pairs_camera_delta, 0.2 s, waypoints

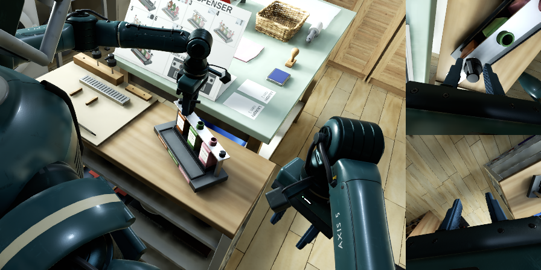R 147 158 542, -17 71 69, -65 -60 46, 46. L -41 -83 956, -16 70 69, -41 59 -69, 40. Base. Camera 1536, 16 -71 -69

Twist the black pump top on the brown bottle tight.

R: position x=+0 y=+0 z=+0 | L: position x=+1 y=+0 z=+0 rotation rx=+0.0 ry=+0.0 rz=-0.1 grip=-38 | base forward=+0 left=+0 turn_left=+0.0
